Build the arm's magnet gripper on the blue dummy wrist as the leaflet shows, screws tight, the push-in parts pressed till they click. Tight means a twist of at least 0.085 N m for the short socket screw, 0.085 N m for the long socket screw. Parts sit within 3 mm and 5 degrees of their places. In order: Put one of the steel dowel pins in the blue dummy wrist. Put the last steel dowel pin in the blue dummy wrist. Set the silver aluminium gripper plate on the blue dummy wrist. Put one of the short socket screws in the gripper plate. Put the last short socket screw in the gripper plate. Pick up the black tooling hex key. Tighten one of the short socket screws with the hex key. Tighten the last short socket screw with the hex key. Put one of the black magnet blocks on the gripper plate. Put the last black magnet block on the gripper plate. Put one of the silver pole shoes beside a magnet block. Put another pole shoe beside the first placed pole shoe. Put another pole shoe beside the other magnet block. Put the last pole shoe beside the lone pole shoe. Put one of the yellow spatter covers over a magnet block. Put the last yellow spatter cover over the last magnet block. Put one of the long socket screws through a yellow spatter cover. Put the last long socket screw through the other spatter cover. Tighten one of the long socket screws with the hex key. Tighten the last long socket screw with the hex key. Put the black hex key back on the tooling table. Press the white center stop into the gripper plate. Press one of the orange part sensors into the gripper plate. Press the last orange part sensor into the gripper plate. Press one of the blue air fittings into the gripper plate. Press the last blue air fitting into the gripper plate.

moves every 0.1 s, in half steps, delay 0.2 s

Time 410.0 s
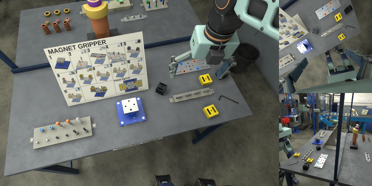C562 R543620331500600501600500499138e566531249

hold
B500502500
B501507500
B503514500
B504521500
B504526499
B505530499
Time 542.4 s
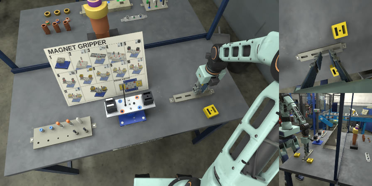C562 R572691356501600501597499523029e568558295

R405436477e457460464
R401444475e457466467
R398448475
R392450474
R397452473
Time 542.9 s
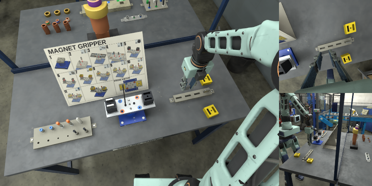C562 R550672351501600501597499523029e556545284

R394452473
R394458473
R395472475
R406488479
R441510486
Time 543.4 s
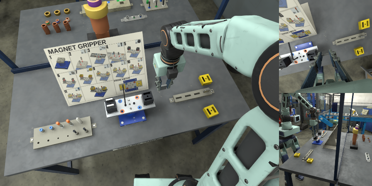C562 R520659345501600501597499523029e542538276

R471526494
R493522497
hold
hold
hold
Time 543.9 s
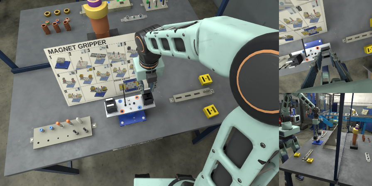C562 R506661342500600500597500523029e538539279

hold
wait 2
R501506502
R501510502
R500512500
R500510500
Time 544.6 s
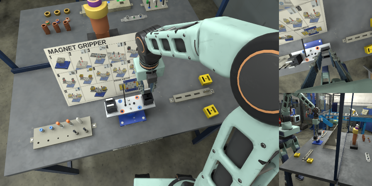C562 R506661342500600501597500523029e538539279

R500506500
hold
hold
R500508500
R500514500
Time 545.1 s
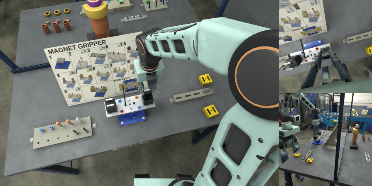C562 R506664342500600501597500523029e538540280

R500510500
hold
hold
R500500500500502500515
R500500500500502500508
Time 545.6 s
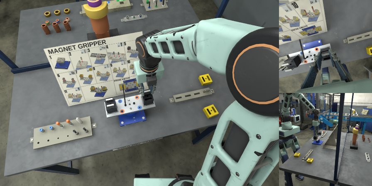C562 R506666342500600500597500523029e538540281

hold
hold
hold
hold
R500480500
R504460502
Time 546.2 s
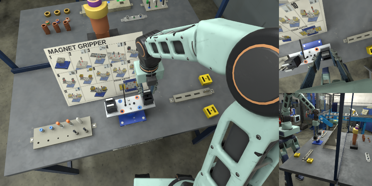C562 R506666342500600501597500523037e538540281

R526456506
R554468513
R585492522e535500494
R604516528
R610532529
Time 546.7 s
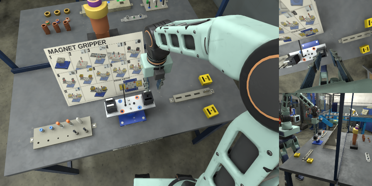C562 R514657344500600501597500523037e539538276

R609538528
R605540525
R605540525
R608542526
R609542528
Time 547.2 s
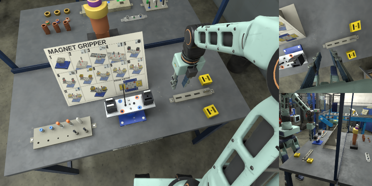C562 R544666350500600500597500523037e551542281

R608546526
R603548527
R598556526
R587562521
R557560513e543546526
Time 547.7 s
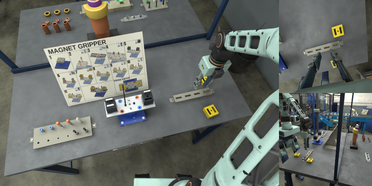C562 R576681357500600500597500523037e569555291

R530556508e528538522
R509542506e510524517
R501532502e503516515
R500516500e500506507
Re498500501
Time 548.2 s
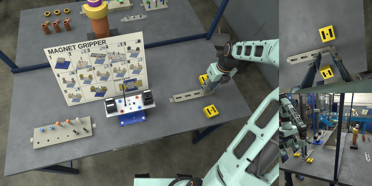C562 R585694359500600500597500523037e576563296

R497500500
hold
hold
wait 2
R500500500500500500485
hold
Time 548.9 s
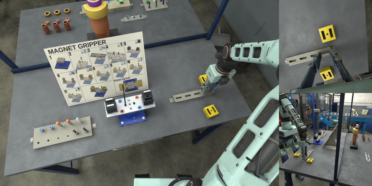C562 R585695359501600500597499523037e576564297

hold
hold
hold
hold
R500500500500500500504
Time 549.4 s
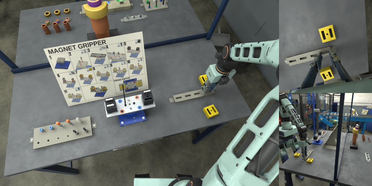C562 R585695359501600500597499523029e576564297

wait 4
R500478500
R493456497
R469436488
R443428479
R420432471
R406444469498498501500
